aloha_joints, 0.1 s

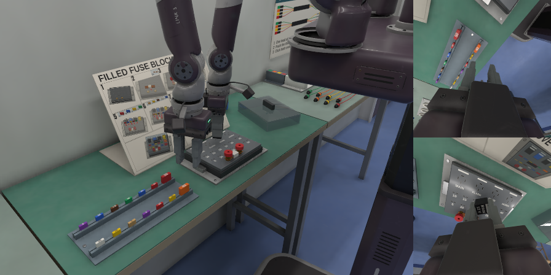R joints -41 79 -10 102 1 9 15, 359 68 88, 0 0 -100, 42 -91 0, 27. L joints 26 42 38 110 -1 -11 -100, 294 301 135, 1 0 -100, -97 -25 -1, 30. Torso joints 898. Base. Camera -96 810 554, 48 -72 -49, -83 -56 1
[0.448, 0.741, 0.656, 1.926, -0.012, -0.195, -1.752, 0.32, -0.708, 1.386, -0.174, 1.778, 0.018, 0.154, 0.261, 0.29, 0.898, 0.000, 0.000, 0.000]

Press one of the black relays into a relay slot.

[0.448, 0.741, 0.656, 1.927, -0.013, -0.195, -1.752, 0.32, -0.728, 1.417, -0.190, 1.675, 0.007, 0.233, -0.064, 0.00, 0.898, 0.000, 0.000, 0.000]
